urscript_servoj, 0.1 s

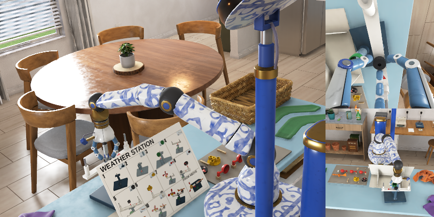R joints -19 57 0 48 1 75 52, 652 203 161, 0 2 -100, 83 -56 -1, 40, tips 0 -27 146, 24 14 146, -25 14 146. Torso joints 584. Base. Camera -583 975 1048, 67 -60 -43, -70 -71 -10
servoj([-0.3240, 0.9878, -0.0004, 0.8382, 0.0163, 1.3087, 0.9139])
rq_move(184)
set_thumb([0.000, -0.027, 0.146])
set_index([0.024, 0.014, 0.146])
set_middle([-0.025, 0.014, 0.146])
set_torso([0.584])
set_base([0.000, 0.000, 0.0000])

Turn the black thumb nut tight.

servoj([-0.2880, 0.9998, 0.0846, 0.8183, -0.0542, 1.3287, 0.4652])
rq_move(183)
